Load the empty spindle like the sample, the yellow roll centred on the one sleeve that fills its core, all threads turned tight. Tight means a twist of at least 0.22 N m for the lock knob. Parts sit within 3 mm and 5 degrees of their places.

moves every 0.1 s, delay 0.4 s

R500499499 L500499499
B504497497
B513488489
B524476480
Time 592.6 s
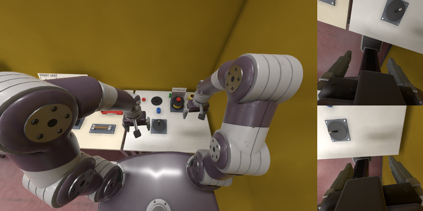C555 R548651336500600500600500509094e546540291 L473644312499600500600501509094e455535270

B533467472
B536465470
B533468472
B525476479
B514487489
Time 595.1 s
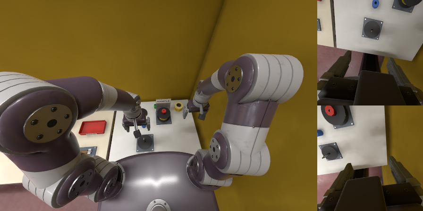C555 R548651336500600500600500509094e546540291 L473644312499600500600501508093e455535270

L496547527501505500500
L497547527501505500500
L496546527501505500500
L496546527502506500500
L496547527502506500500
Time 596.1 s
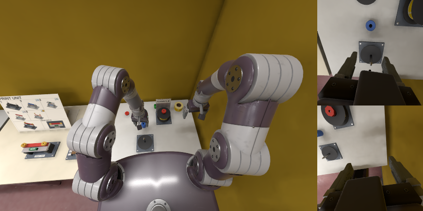C555 R548651336500600500600500509094e546540290 L470688339500600499600500493066e464563314

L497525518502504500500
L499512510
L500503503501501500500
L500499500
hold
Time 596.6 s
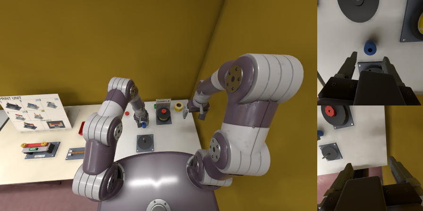C555 R548651335500600500600500509094e546540290 L468710353500600499599499483066e464586327

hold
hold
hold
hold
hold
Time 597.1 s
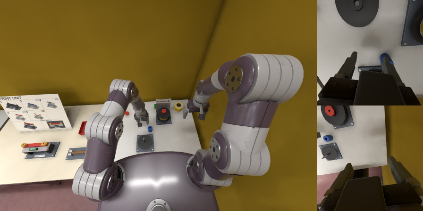C555 R548651335500600500600500509094e546540290 L468712355500600500598500482066e463590329

hold
L507497494500502500500
L516495488500505500500
L524493482500508500500
L528494479500509500500
L524499483500508500500
L517506488500506500500
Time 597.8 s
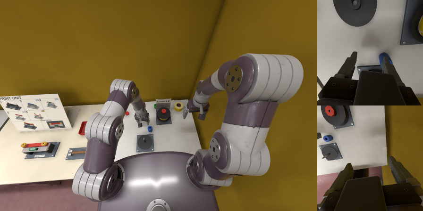C555 R548651335500600500600500509094e546540290 L470711353500600500598500480066e464589328

L508517493
L502524497
L499527499
L499524499
L500515499
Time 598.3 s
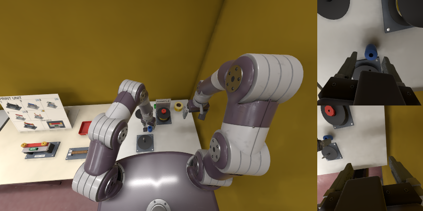C555 R548651336500600500600500509094e545540290 L481712346500600500595500467066e473587325

hold
L500499499
hold
L499499499
hold
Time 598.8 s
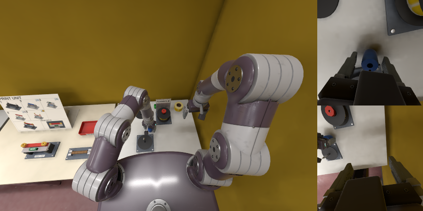C555 R548651335500600500600500509094e546540290 L481723346500600500595500467066e475598327

L499498499
L499498499
hold
hold
L499499499500501500466
hold
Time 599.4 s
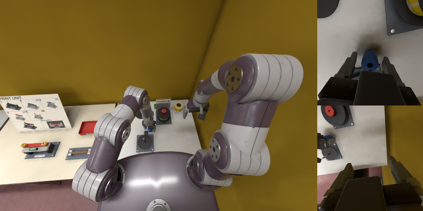C555 R548651335500600500600500509094e546540290 L481722345500600500595500467066e475598327

hold
hold
R499503505 L499492498
R498510516502500500500 L498480496
R497521527504500500500 L496467490
R497531535505501500500 L494458482
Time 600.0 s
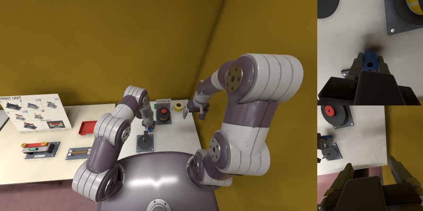C555 R548651335500600500600500509094e546540290 L481722345500600500594500467038e475598327

R497537540505501500500 L492454475
R497540541506501500500 L490455470
R496540541507502500500 L488460465
R496540541507502500500 L486468459
R497540541507502500500 L486480460
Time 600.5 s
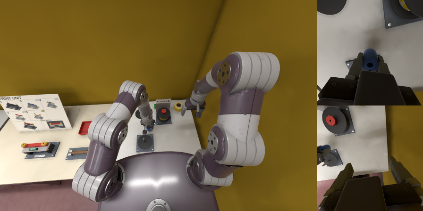C555 R547660346500600503600500508094e546545302 L480710342500600501594500467038e474586323

R497541542507502500500 L488496467e498492496
R497541543507502500500e499525519 L492504478e501502505
R497541543507501500500 L496504490
R497541543506501500500 L499501496
R496539543506502500500
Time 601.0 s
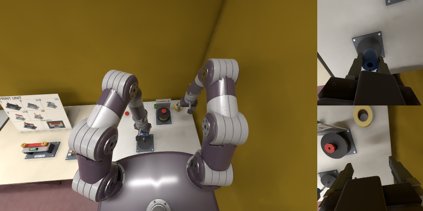C555 R546681367500599512600500505094e546564323 L474692324500600501594500467038e470566312

R496533538507502500500
R497525531506501500500
R498515521504501501500
R499506509
hold
